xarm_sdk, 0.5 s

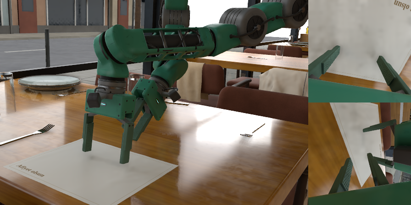R 517 -78 44, 77 -4 -64, 64 -3 77, 40. L 607 -82 24, 14 -1 -99, -5 -100 0, 104. Base. Camera 1216 404 333, -84 -49 -24, -52 86 4
right.set_servo_cartesian([517.2, -77.8, 44.2, 130.0, 0.0, 87.2])
right.set_gripper_position(324)
left.set_servo_cartesian([606.7, -82.2, 23.9, -179.9, -7.9, -2.9])
left.set_gripper_position(850)
base.move(0.0, 0.0, 0.0)

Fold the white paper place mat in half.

right.set_servo_cartesian([517.5, -77.9, 43.7, 130.0, 0.0, 87.3])
left.set_servo_cartesian([606.8, -82.3, 10.7, -179.9, -7.9, -2.9])
base.move(-0.1, 0.0, 0.0)
